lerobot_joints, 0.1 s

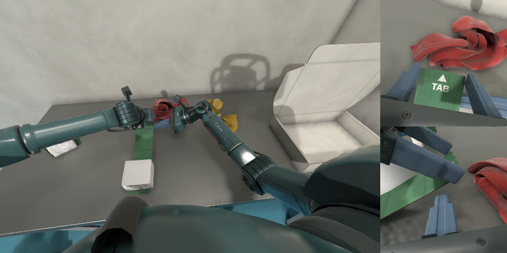R joints 32 10 -16 65 -100 68 -74, 582 -45 843, 26 89 -38, 96 -28 -1, 0. L joints 78 17 -99 84 -146 56 74, 614 -2 882, 70 -18 -69, -24 -97 0, 67. Torso joints 386. Base. Camera 105 -26 1315, 65 -23 -72, -33 -94 0
{"right_j1.pos": 32.5, "right_j2.pos": 9.7, "right_j3.pos": -15.6, "right_j4.pos": 65.5, "right_j5.pos": -100.0, "right_j6.pos": 68.1, "right_j7.pos": -73.9, "right_grip.pos": 0, "left_j1.pos": 78.4, "left_j2.pos": 17.0, "left_j3.pos": -98.7, "left_j4.pos": 84.1, "left_j5.pos": -145.7, "left_j6.pos": 55.7, "left_j7.pos": 74.5, "left_grip.pos": 61, "t1.pos": 386.0, "forward.pos": 0.0, "left.pos": 0.0, "turn_left.pos": 0.0}

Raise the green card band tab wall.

{"right_j1.pos": 33.8, "right_j2.pos": 7.0, "right_j3.pos": -17.4, "right_j4.pos": 61.9, "right_j5.pos": -101.4, "right_j6.pos": 65.3, "right_j7.pos": -75.3, "right_grip.pos": 0, "left_j1.pos": 78.1, "left_j2.pos": 17.0, "left_j3.pos": -98.7, "left_j4.pos": 83.9, "left_j5.pos": -145.9, "left_j6.pos": 55.6, "left_j7.pos": 74.5, "left_grip.pos": 59, "t1.pos": 386.0, "forward.pos": 0.1, "left.pos": -0.1, "turn_left.pos": 0.0}
